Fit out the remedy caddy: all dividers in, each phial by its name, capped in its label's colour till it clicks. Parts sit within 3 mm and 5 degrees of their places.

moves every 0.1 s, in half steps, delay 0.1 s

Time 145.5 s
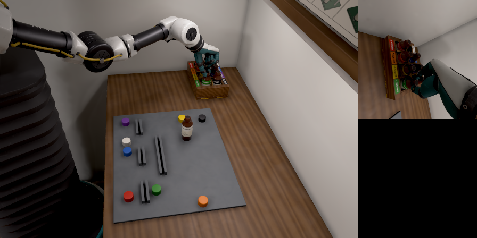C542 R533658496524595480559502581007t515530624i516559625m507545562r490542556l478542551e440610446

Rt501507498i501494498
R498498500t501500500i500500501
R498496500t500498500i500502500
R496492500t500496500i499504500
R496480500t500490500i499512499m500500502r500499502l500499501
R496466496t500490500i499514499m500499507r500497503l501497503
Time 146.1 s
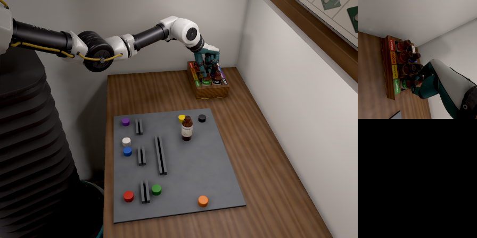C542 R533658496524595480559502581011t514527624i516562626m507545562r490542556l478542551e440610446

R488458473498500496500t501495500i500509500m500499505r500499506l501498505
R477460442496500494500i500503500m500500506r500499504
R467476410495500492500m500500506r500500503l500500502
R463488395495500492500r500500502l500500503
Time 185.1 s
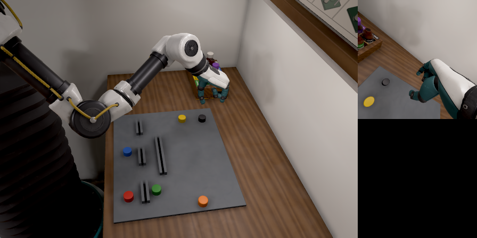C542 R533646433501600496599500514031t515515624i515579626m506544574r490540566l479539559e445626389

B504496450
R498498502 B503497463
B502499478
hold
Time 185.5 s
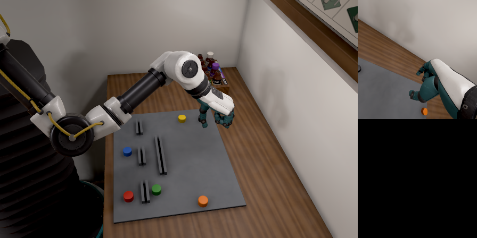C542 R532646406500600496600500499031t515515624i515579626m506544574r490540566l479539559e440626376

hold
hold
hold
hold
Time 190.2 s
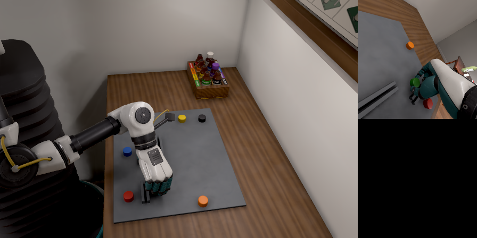C542 R491678374487599490563500422012t515527624i515564625m506544571r490540563l479539558e410634359

R503470512500494500500t501514497m500500497r500500497l501500497
R510458531500484498500m500500497r500500497
R520458559500474498500
R528464586500466500500m500500497r500501497l500500498
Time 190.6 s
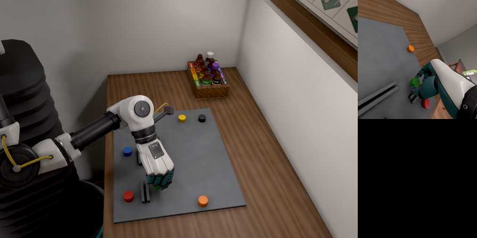C542 R492673378489599489568500427012t515527624i515564625m506544568r491540560l480539554e411634359

R531472600500462500500
R534478604500460500500m500500497l500501498
R533480602500460500500
R536478604500458500500m500501498r499501499l500501499
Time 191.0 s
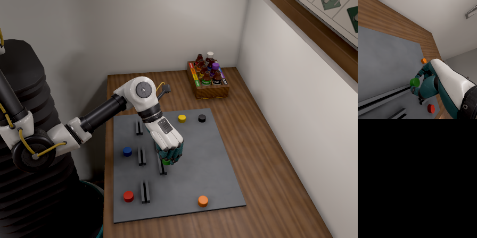C542 R499668396492599487585500447012t515527624i515564625m507544564r491541557l479540552e413641377

R533478602502458500500
R533478602502460500500
R533478602502460498500r500502499l500501499
R534478604500460498500
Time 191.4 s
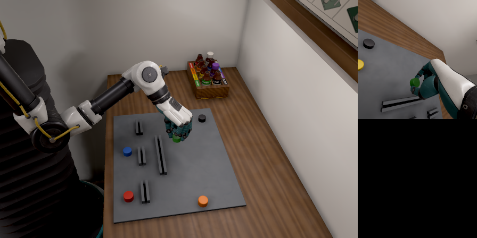C542 R506664416495599486596501472012t515527624i515564625m507545563r490542557l479540551e416643395

R531478602500460498500
R531478600502460500500
R533478602502460500500
R533478602502460500500
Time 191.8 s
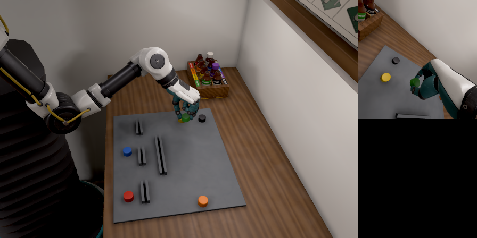C542 R513660436499599485600501499012t515527624i515564625m507545563r490543556l478541551e420641411

R531476602502460500500
R531476600502460500500
R531476600502460498500
R533478600502460498500
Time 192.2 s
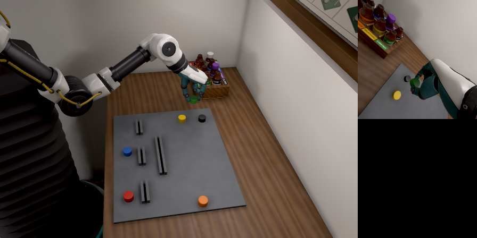C542 R520657456503599486597501526012t515527624i515564625m507545563r490543556l478541551e426635424

R531478602502458500500
R531476602502458500500
R531476600502460500500
R531476594502462498500
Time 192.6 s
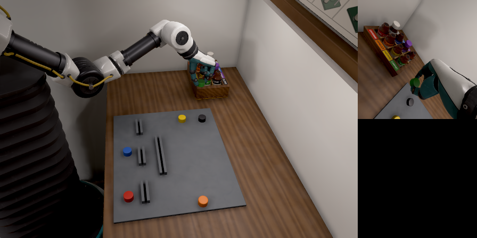C542 R527653476506599488585501552012t515527624i515564625m507545563r490543556l478541551e433625434

R528478588502464498500
R521482575502470500500
R516486553500480500500
R508490531500488500500
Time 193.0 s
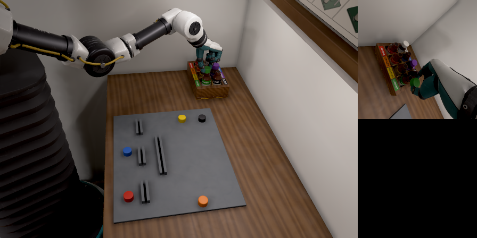C542 R532650493509599490571501570012t515527624i515564625m507545563r490543556l478541551e441612443

hold
R498496502
hold
hold
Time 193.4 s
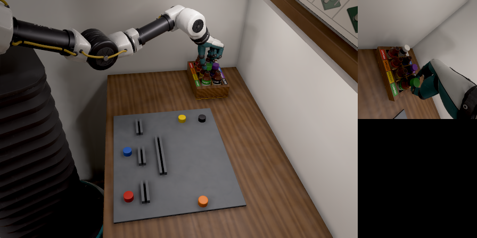C542 R533649495509599490569501573012t515527624i515564625m507545563r490543556l478541551e444608445

hold
hold
R496496500
R494496498
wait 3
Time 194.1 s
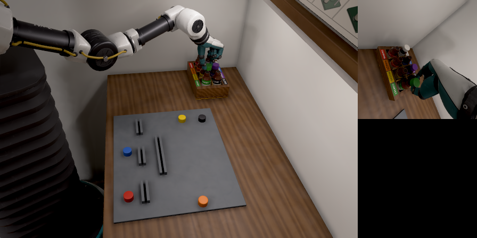C542 R533649495509599490569501572012t515527624i515564625m507545563r490543556l478541551e443608445

R498506502500498498500
R498518504
R496524502
R496518502
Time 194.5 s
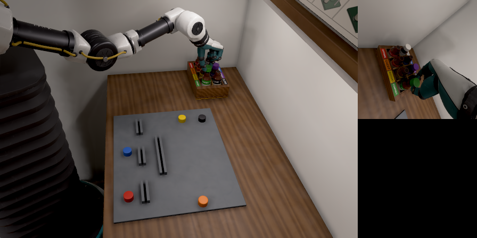C542 R533652495510599490568500573012t515527624i515564625m507545563r490543556l478541551e443608445

R496514500
R496512500
R496512500
R498510500
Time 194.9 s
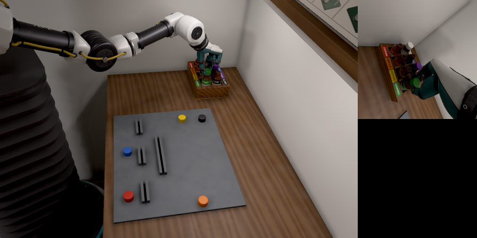C542 R533655496510599490568500573012t515527624i515564625m507545563r490543556l478541551e443609444

R498506500
hold
hold
Rt501507498i501493498
R498496500t501500500i500499500
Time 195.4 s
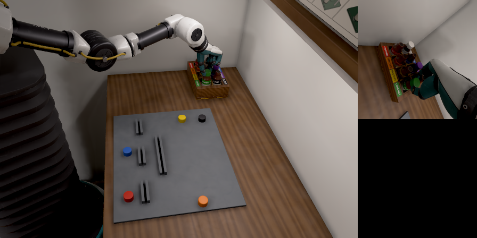C542 R533657496510599490568500573012t515527624i515564625m507545563r490543556l478541551e443608444

R498492500t500498500i500502500
R496488498t500496500i500504500
R496476498498500498500t500494500i500508500m500500502r500499502l500499501
R494468498t500496500m500499507r500496504l500498505
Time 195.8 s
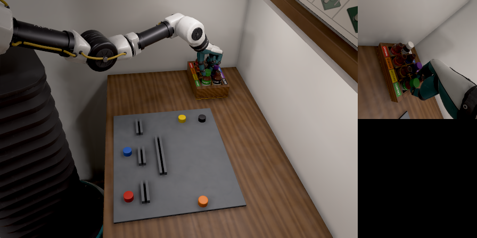C542 R533656495510599490568500573018t515523624i515567625m507545563r490543556l478541551e443608444

R483470489t500499500i500504500m500498507r500499505
R472480476500500498500m500499507r500499503
R472492472m500500505r500500502l501500502
R478496479r500500502
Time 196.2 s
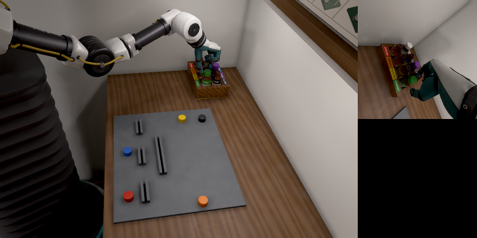C542 R530651492512599489568500573022t515521624i515572625m507543572r490541561l478539556e441612443

R489502489r500500502l500500502
R494508496r500500502l500500502
R498512500498500502500r500500502
R498518502496500504500r500500502l501500502
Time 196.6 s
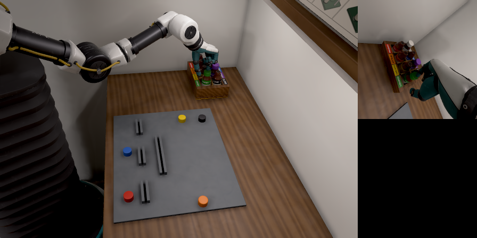C542 R529652490512599489568500573022t515521624i515572625m507544574r490541563l478539558e438617441

R496524500494500504500r500500502
R496530500494500506500
R494532498i500502501
hold
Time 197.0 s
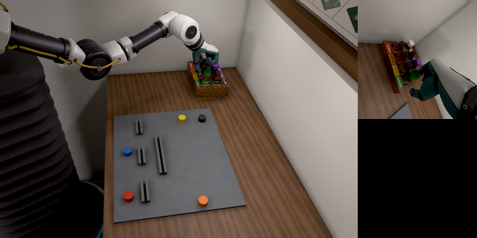C542 R529653491511599488568501573021t515521624i515570624m507544574r490541566l479539560e439615442

R494530496i500504502
Ri500505502
Ri501505502
R494520496496500504500t500494500i501513502
R494502494498500502500i501515501
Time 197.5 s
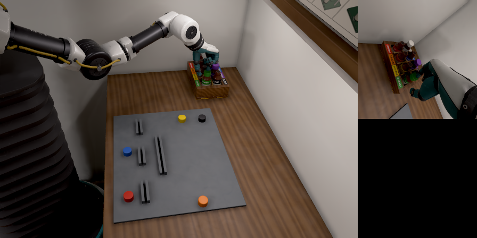C542 R529653491511599489568500573021t515521624i515570625m507544574r490541566l479539560e440615442

R491486491500504500500i501516501
R489472483500508500500i501512500
R477468462498516498500i500502500
R461482431496524498500i499494500
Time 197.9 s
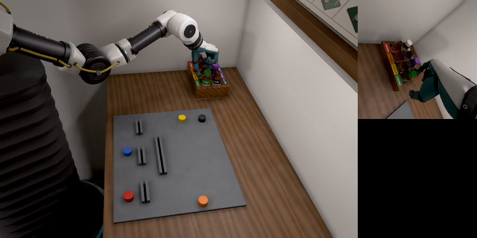C542 R528650488511599489571500571035t515515624i516586626m507544574r490541566l479539560e438617441

R447502406496532498500i499493500
R446512394496536498500
R448518391496538498500i500498499
R448520391496538498500
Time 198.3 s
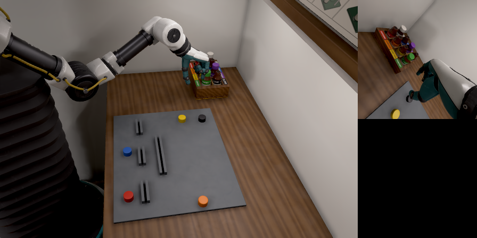C542 R519651470510598485584500554032t515515624i515579626m507544574r490541566l479539560e429629434

R448520391494538498500
R446520392494538498500
R446518392494538498500
R446520392494536498500
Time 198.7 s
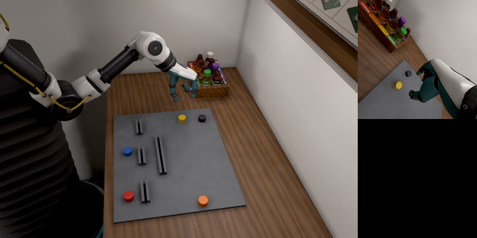C542 R509655449507598480595500531031t515515624i515579625m507544574r490541566l479539560e418639423

R448520391494536500500
R448520391494538500500
R448518391494538500500
R448518391494538500500
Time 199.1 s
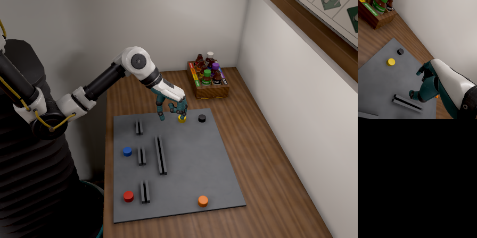C542 R499659427502597476600500506031t515515624i515579625m507544574r490541566l479539560e410644409

R448518391496538500500
R448518393496536500500
R448520393494536502500
R450518395494536502500
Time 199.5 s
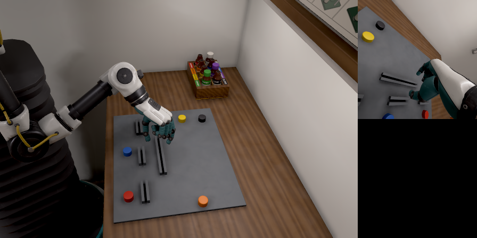C542 R489663406496596474598499482031t515515624i515579625m507544574r490541566l479539560e403646389

R450518393494538502500
R450518393494538502500
R450518397494536502500
R455518405496532502500
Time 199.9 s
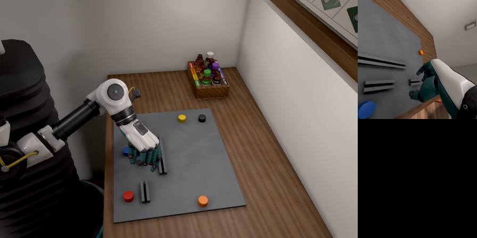C542 R479667384487595473590500457031t515515624i515579625m507544574r490541566l479539560e399640366

R462514421496528502500
R474508442498522502500
R484504467498514502500
R493500488
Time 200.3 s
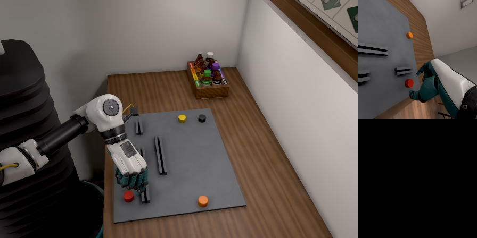C542 R472670369482595474582500442031t515515624i515579625m507544574r490541566l479539560e399626344

hold
hold
hold
hold
hold
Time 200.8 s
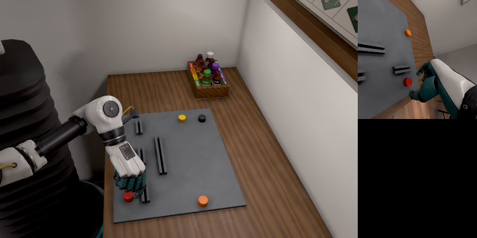C542 R471671368481595474581500441031t515515624i515579625m507544574r490541566l479539560e400623342

R502500504
R502500506
hold
hold
hold
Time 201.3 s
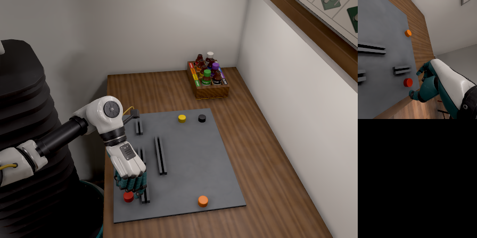C542 R471671368481595474581500441031t515515624i515579625m507544574r490541566l479539560e400624343

R502516502t500505500i500495500
R502534502
R500540504i500496500
R498530504t500504500i500496500
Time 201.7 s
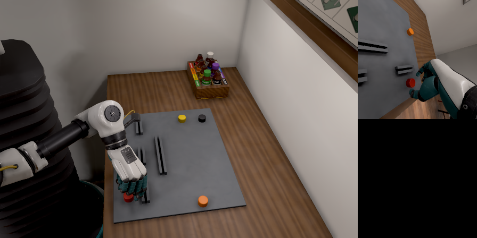C542 R472675368481595474581500441025t515519624i515574625m507544574r490541566l479539560e398626345

R500516504t500504500i500496500
Rt500504500i500496500
Rt500504500i500496500
Rt500505500i500496500
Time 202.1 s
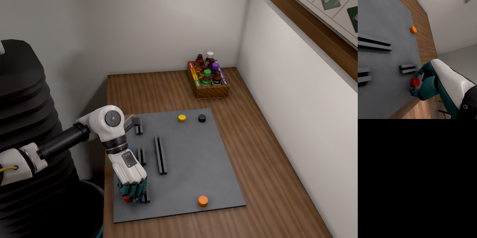C542 R472678368481595474581500441019t515523625i515570625m507544574r490541566l479539560e396629348

Rt500505500i500496500
Rt500505500i500496500
Rt500501500i499500500
Rt500506499i500495499l500500499
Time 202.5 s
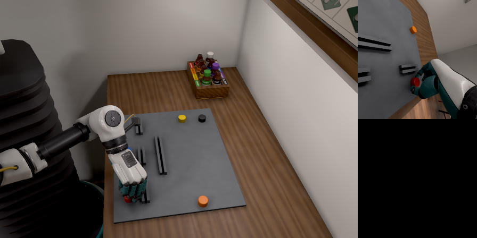C542 R472678368481595474581500441013t515527625i515567626m507544574r490541566l479539560e396629348

Rt501511497i502489497m500500497r500500497l500500497
Rt501514496i502486496
Rm500500497r500500497l501500497
R500488506500498500500t501514496i502485496m500500497r500500497l501501498
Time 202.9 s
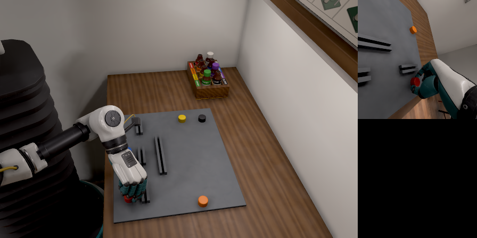C542 R472678368481595474581500441011t515529624i515566625m507544571r490541563l479539557e396629348

R505468512500494500500m500500497l501501498
R514450531500486500500m500500497r500500497l500500498
R528444558500476500500
R540444583500468500500m500500497r500501497l500500498
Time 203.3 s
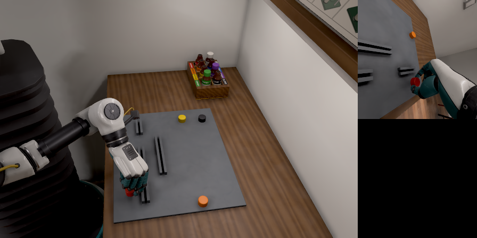C542 R473672372483595473585500447011t515529624i515566625m507544567r490541560l479540554e397628347

R547448597500464500500
R550452603500464500500m500500497r499501498l500501498
R549454601500464498500
R549454601500462498500
